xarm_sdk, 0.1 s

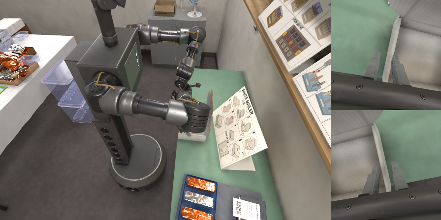R 449 -124 101, 37 -1 -93, -2 -100 0, 24. L 458 112 103, 38 -1 -93, -2 -100 0, 24. Base. Camera 399 -720 978, -10 65 -75, 99 12 -2
right.set_servo_cartesian([448.7, -124.3, 100.9, -179.9, -22.0, -1.3])
right.set_gripper_position(188)
left.set_servo_cartesian([457.8, 112.3, 102.9, 179.7, -22.0, -1.1])
left.set_gripper_position(184)
base.move(0.0, 0.0, 0.0)

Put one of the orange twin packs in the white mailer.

right.set_servo_cartesian([447.4, -133.7, 113.7, -179.8, -22.6, -1.4])
right.set_gripper_position(327)
left.set_servo_cartesian([455.4, 120.3, 106.8, 176.6, -20.8, 2.0])
left.set_gripper_position(207)
